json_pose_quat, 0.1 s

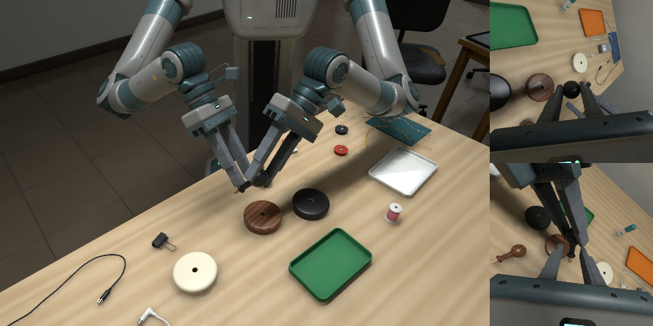R 679 -111 134, 48 43 -76, 85 -45 28, 39. L 696 -78 142, 45 -54 -72, 30 -67 68, 38. Camera 1207 -126 647, -74 3 -67, 4 100 0
{"right": {"position": [0.679, -0.111, 0.134], "rotation": [0.049, -0.780, -0.523, -0.342], "gripper": 0.039}, "left": {"position": [0.696, -0.078, 0.142], "rotation": [0.339, 0.898, 0.226, 0.163], "gripper": 0.038}}

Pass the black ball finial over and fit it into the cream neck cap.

{"right": {"position": [0.646, -0.130, 0.164], "rotation": [0.049, -0.779, -0.523, -0.342], "gripper": 0.047}, "left": {"position": [0.705, -0.088, 0.143], "rotation": [0.324, 0.909, 0.196, 0.177], "gripper": 0.028}}
